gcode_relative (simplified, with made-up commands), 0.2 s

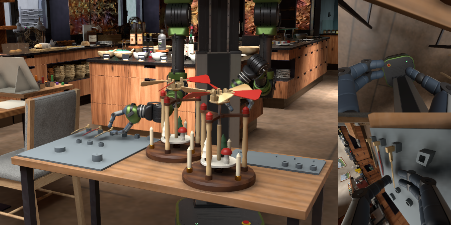R 414 -529 48, -9 -80 -59, 23 56 -80, 14, tips 0 -16 145, 12 15 146, -12 15 147. L 382 39 109, 14 -9 -99, -29 -96 4, 40, tips 0 29 129, 12 -28 131, -12 -28 130. Base. Camera 2404 -277 539, -98 0 -21, 0 100 -1

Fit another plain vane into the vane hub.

T2 G91 G1 X0.0 Y0.0 Z0.0 A0.0 B0.0 C0.0 S40.0
